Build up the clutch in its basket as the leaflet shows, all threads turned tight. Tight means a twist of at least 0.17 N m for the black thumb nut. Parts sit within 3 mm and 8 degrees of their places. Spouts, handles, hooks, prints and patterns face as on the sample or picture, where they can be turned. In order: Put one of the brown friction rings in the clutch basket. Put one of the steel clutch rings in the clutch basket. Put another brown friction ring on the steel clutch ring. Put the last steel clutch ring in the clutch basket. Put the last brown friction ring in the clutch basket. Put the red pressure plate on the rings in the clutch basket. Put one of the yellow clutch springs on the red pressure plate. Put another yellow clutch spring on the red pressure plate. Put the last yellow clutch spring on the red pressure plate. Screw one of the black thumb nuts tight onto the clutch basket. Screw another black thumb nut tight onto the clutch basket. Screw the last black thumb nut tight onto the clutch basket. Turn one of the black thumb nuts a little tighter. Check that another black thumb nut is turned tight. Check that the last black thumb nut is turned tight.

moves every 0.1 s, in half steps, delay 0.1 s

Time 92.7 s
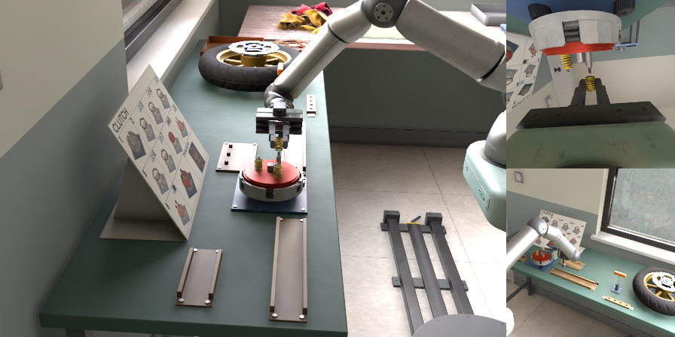C527 R515647574497514401600500497017e574574605

R500514500
R500520500
R500522500
R500528500
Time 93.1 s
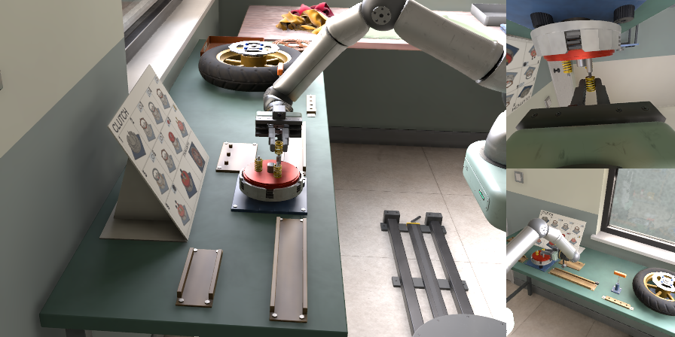C527 R515649574498514401600500498017e573576605

R500532500
R500528502
R500522502500500500510
R500512500500500500506
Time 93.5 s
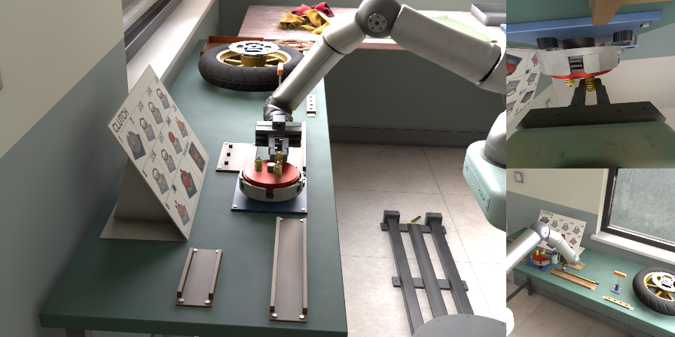C527 R515656574498514401600500498017e571580606

hold
hold
hold
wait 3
R500498512
